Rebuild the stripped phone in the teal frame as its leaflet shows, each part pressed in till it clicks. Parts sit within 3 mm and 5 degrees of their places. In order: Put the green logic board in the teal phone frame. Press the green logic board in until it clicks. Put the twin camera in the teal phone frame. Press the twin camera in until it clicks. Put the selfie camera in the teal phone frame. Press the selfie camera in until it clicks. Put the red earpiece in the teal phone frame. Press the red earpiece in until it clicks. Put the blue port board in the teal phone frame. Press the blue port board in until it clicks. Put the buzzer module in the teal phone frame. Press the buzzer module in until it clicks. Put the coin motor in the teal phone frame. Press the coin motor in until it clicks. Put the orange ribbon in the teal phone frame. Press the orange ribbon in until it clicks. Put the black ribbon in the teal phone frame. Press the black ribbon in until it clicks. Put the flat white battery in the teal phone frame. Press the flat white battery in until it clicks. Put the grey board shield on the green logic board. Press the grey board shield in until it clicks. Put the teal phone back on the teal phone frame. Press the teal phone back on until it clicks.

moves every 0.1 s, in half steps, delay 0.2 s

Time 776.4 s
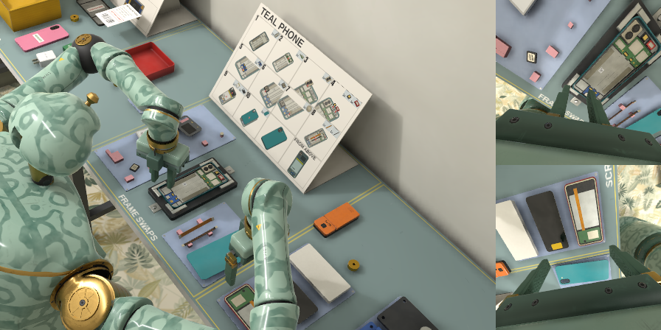C547 R526764426500600500421500438110e524725355 L473775490500600500593500463032e425726544

L482496516500462502500
L482496516500460502500
L482498516500460500500
L482500518500462500500e482516514
L482500518500462500500
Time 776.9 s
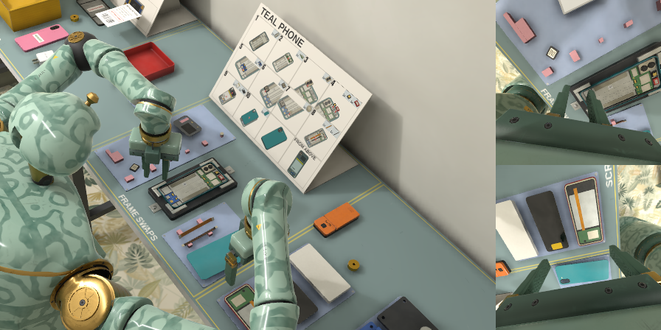C547 R526764426500600500421500438110e524725355 L469775494500600500600500494032e421728547

L482500516500462500500
L482500516502462500500
L482500516502462502500
L482500516500462502500
L482502518500460500500
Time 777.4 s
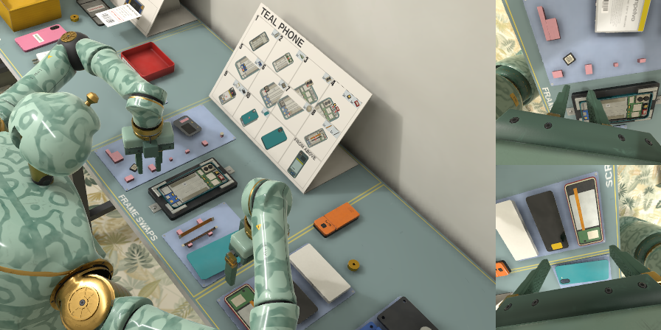C547 R526764426500600500421500438110e524725355 L464775498500600500596500529032e416731551

L482504518500460500500
L482504518500462500500
L482504516500462500500
L482506516500462500500
L482506516500462500500
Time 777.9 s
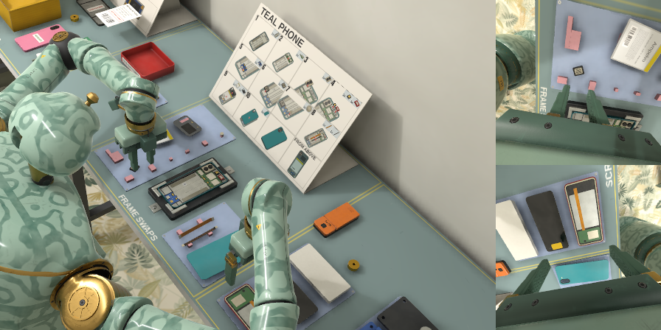C547 R526764426500600500422500438110e524725355 L459776503500600500578500563032e409734555

L482510516502462500500
L482514516502462502500
L486516512500466502500
L491516509500472500500
L496516503
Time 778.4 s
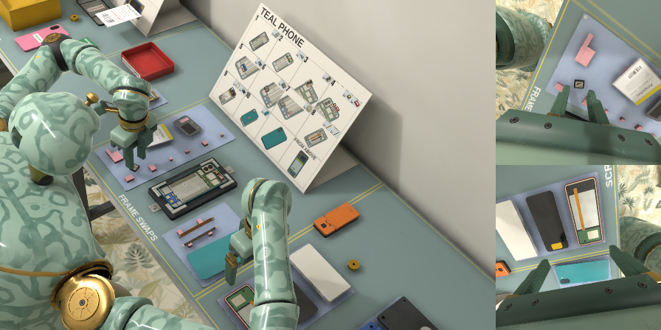C547 R526764426500600500421500438110e524725355 L455779507500600500552500585032e404738557

L498512500500496500500
L500508500
hold
hold
L498498500
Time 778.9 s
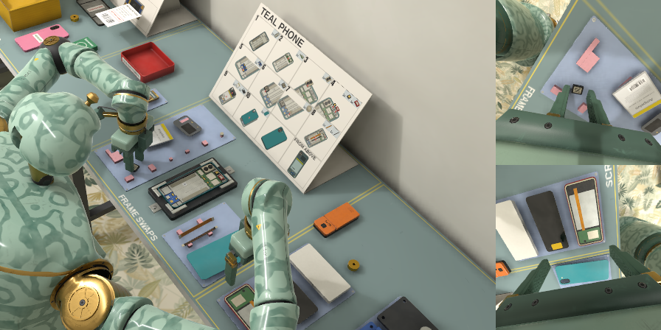C547 R526764426500600500421500438110e524725355 L454782508500600500547500588032e403740557

hold
L496502498
L494504497500498498500
L494510497
L498512500
hold
L500502498
